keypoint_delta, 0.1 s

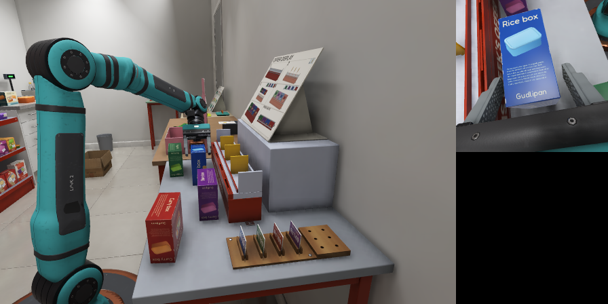R -123 293 962, 10 70 -71, -99 0 -14, 78. Camera 399, 0 29 96, 100 2 0

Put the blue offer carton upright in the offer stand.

R506475457496544557487544556
